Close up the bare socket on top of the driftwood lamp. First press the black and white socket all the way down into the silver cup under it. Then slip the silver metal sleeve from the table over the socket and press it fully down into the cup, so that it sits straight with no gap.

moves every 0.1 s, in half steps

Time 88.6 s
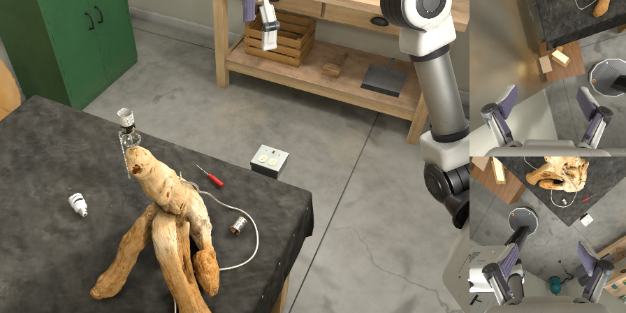C545 R509615445500600500469500595096e578598445 L529647262457590506566527570096e627592284

R504498498500500500491 L504498498
R487504494499504506500
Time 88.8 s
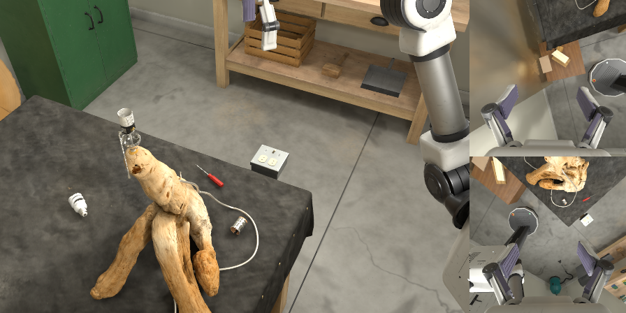C545 R509615445500600500469500595091e578598445 L529647262457590506566527570096e627592284

R461512487500508514476
R429522477499514525500 L503500499
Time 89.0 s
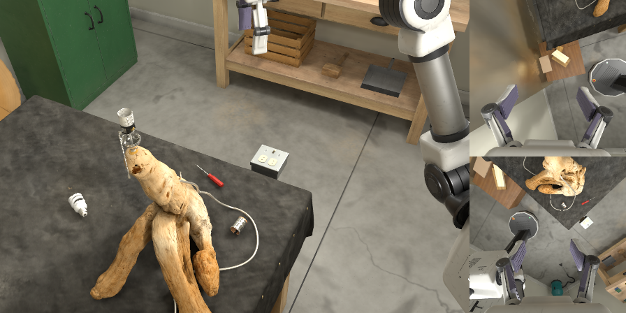C545 R504616444494600500472499596071e577599445 L529646262457590506566527570096e627592284

R405528467498516534482
R393532464496520537500
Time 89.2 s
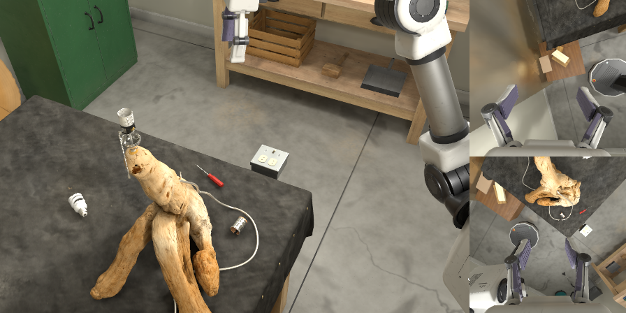C545 R494619441484599499478497597058e575599443 L529647262457590506566527570096e627592284

R392534465497520538485
R397532469497522538500
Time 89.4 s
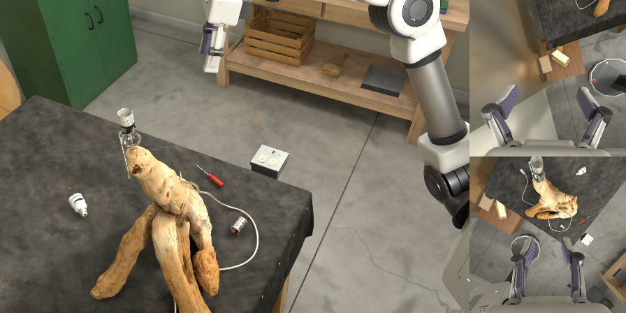C545 R484623438473596500485496599046e573600442 L528647262457590506566527570096e627592284

R402528472498522541500
R404526473497522543500
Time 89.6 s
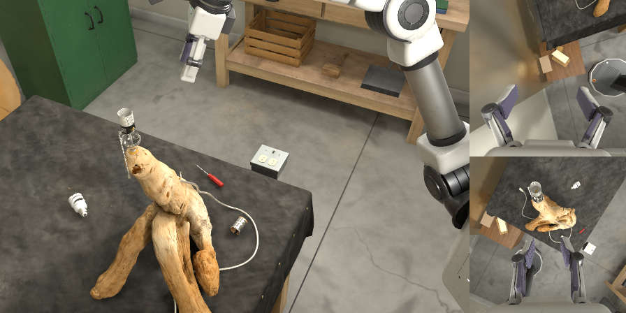C545 R474625436461592502493495600046e571600440 L529647262457590506566527570096e627592284

R401524469497520543500
R399526465493516541500
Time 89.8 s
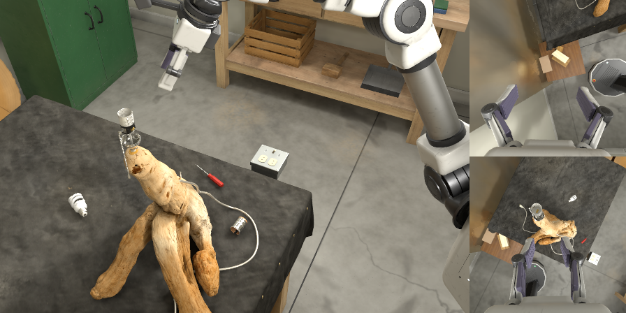C545 R465628433450586504500495600046e569601439 L529647262457590506566527570096e627592284

R397530464493514538500
R411532468494510529500
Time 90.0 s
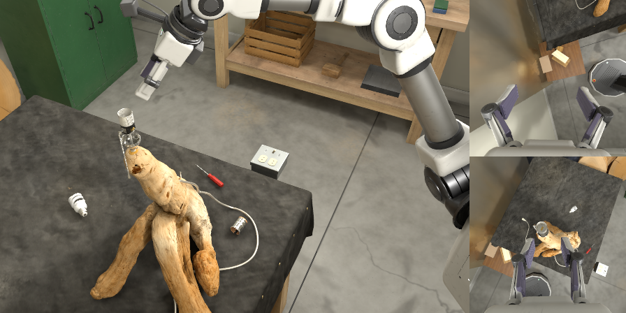C545 R455631430441580504505498600046e566602437 L529647262457590506566527570096e627592284

R434530478496506518500
R464520487498502511500
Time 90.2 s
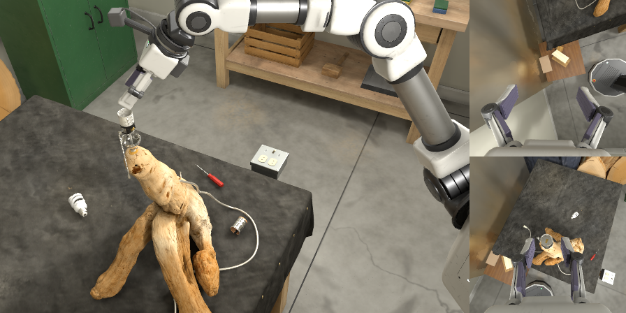C545 R449634428437578504506499600046e562604434 L528647262457590506566527570096e627592284

R487508494499500506500
hold
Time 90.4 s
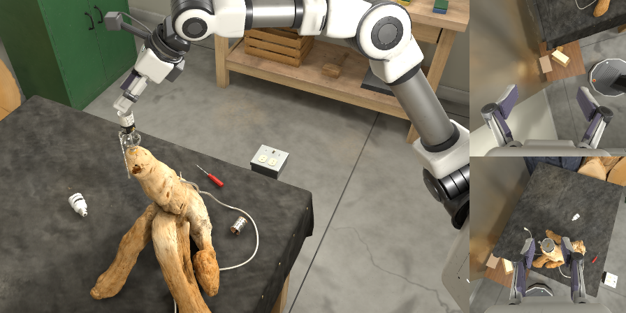C545 R447635427436577504506500600046e561605434 L528647262457590506566527570096e627592284

hold
hold
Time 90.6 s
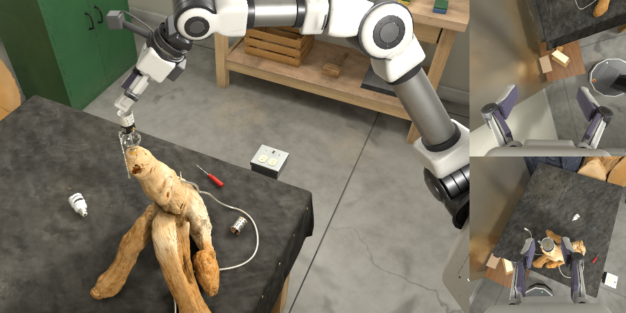C545 R448634428436577504506500600046e561605434 L529647262457590506566527570096e628592284

hold
hold
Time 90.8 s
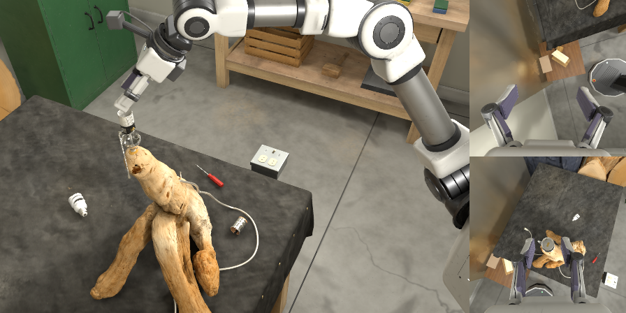C545 R448635427436577504506500600046e561605434 L529647262457590506566527570096e627592284

hold
hold
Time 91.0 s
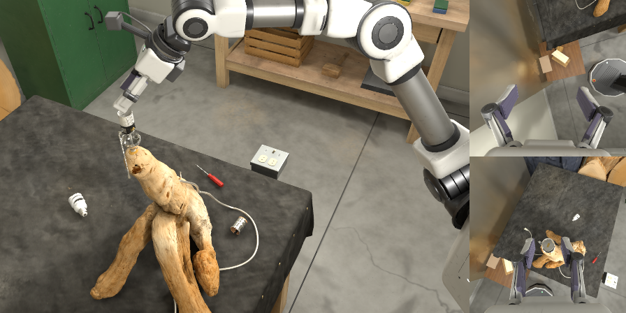C545 R447635427436577504506500600046e561605434 L528647262457590506566526570096e627592284

R507496497
hold
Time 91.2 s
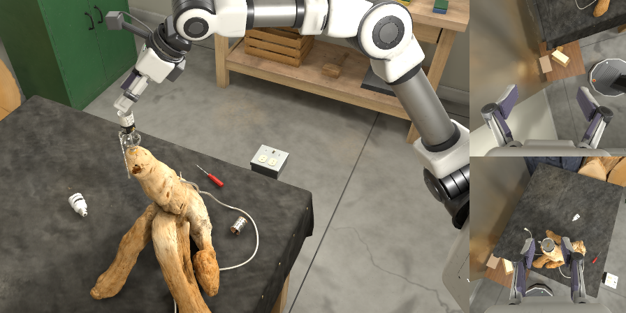C545 R448635427436577504506500600046e561605434 L529647262457590506566527570096e627592284

hold
hold
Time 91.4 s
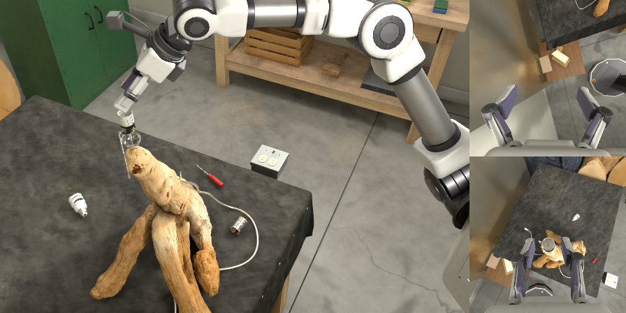C545 R448634427436577504506500600046e561605434 L529647262457590506566527570096e627592284

R496514500
R486530500
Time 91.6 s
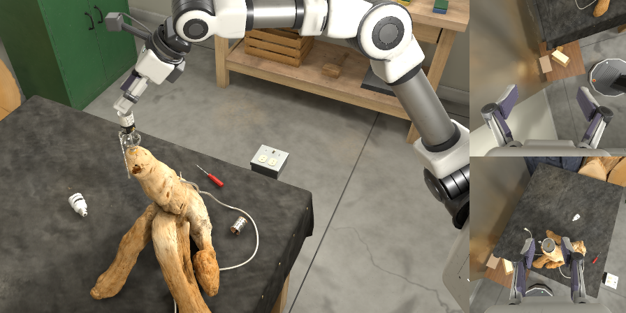C545 R447636427436577504506500600046e560605434 L529647262457590506566527570096e627592284

R481544500
R483546501
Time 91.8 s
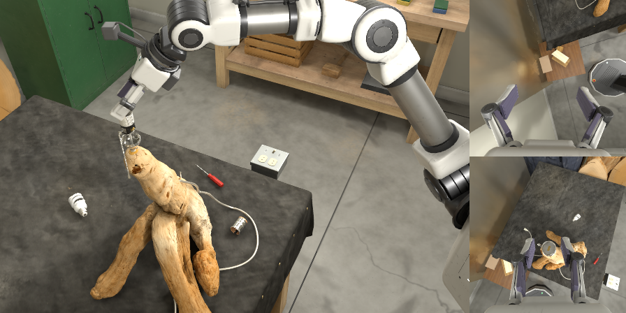C545 R445640427436577504506500600046e558606434 L529647262457590506566527570096e627592284

R490544501
R498534499
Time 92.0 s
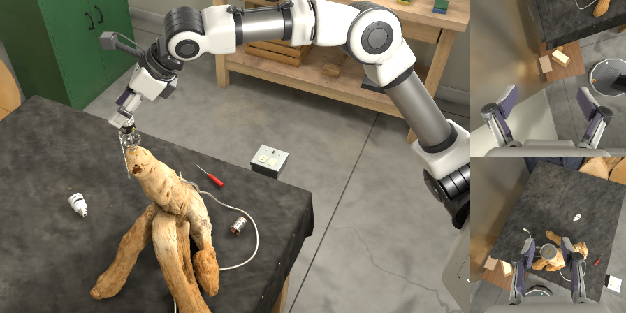C545 R443645427436577504506500600046e557608434 L528647262457590506566527570096e627592284

R506516499
hold
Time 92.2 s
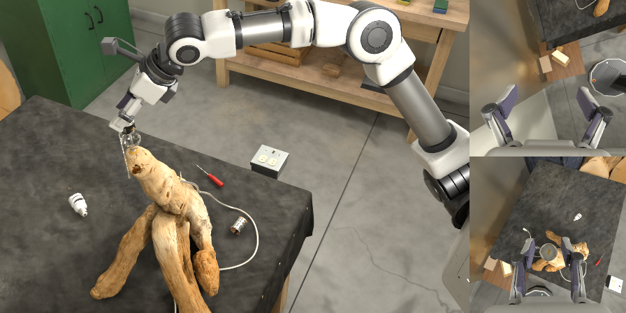C545 R443647427436577504506500600046e557608435 L529647262457590506566527570096e627592284

hold
R504498498500500500477
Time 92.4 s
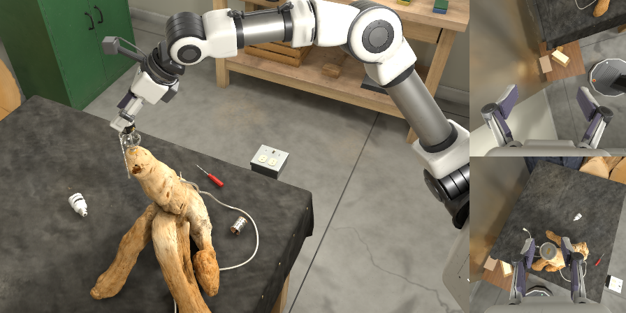C545 R444646427436577504506500600046e557608435 L529647262457590506566527570096e627592284

hold
hold
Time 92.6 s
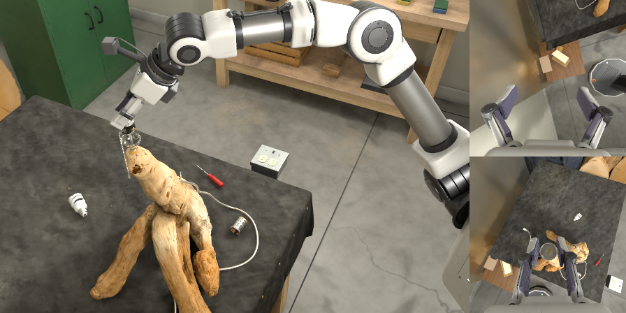C545 R443647428436577504506500600027e557608435 L529647262457590506566527570096e627592284

hold
R504500498500500500492
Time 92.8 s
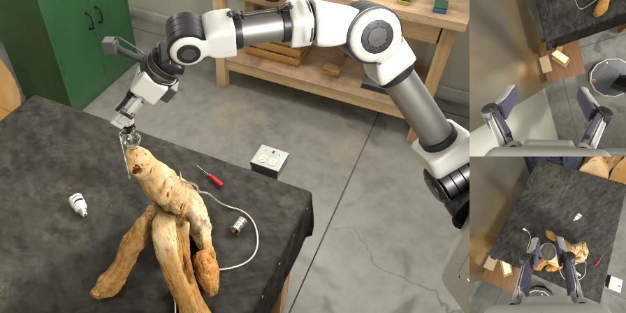C545 R443647428436577504506500600027e557608435 L529647262457590506566527570096e627592284

R504516498
R504536498
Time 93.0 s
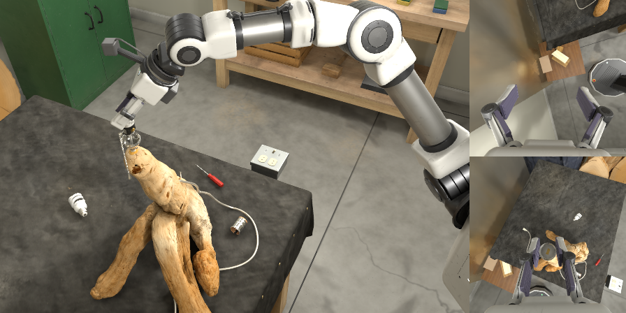C545 R443648428436577504506500600027e557608435 L529647262457590506566527570096e627592284

R502548497
R502544497
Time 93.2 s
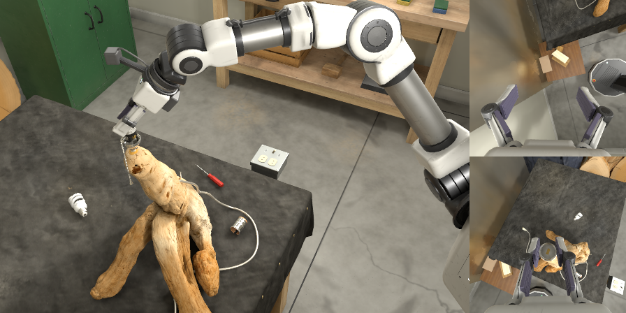C545 R443653428436576504506500600027e557608436 L529647262457590506566527570096e627592284

R502526497500500500500
R502512497
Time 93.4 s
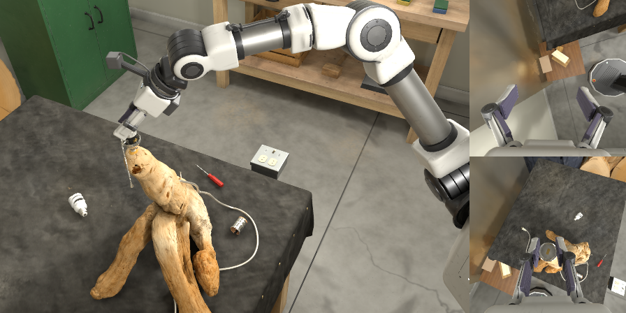C545 R443654428435576504506500600027e557608437 L529647262457590506566527570096e627592284

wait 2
R502504497
R502502497501500498519
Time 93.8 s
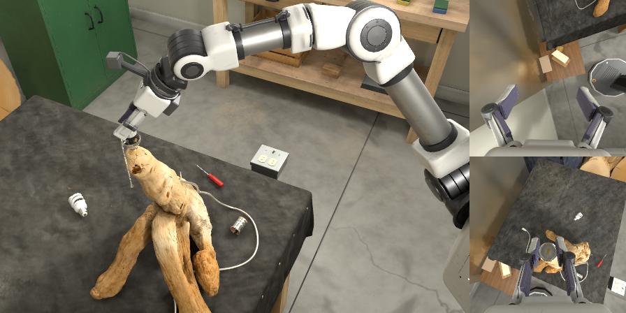C545 R443654428435576504506500600027e557608437 L529647262457590506566527570096e627592284

hold
R501498498500500500500
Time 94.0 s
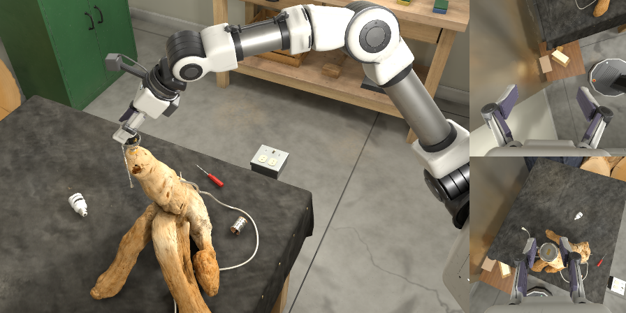C545 R443655427436577504506500600047e556609436 L529647262457590506566527570096e627592284

hold
R509490501
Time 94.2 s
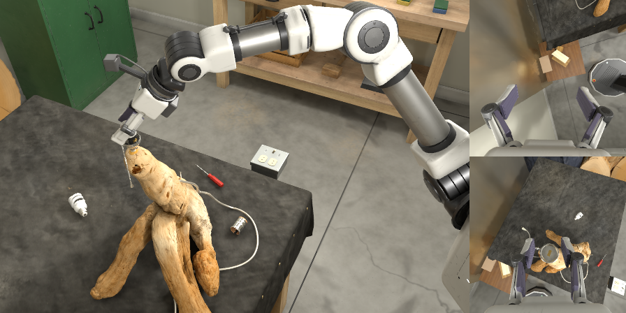C545 R443655427436577504506500600046e557608437 L528647262457590506566526570096e627592284

R522472499
R537456497498500499500
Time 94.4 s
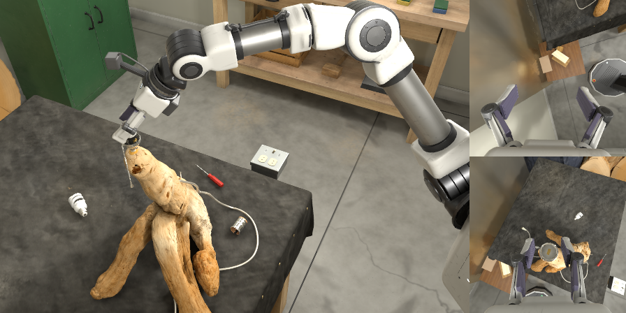C545 R444653427436576504506500600046e558608437 L529647262457590506566527570096e627592284

R558464494494504491500
R575492493488510481500
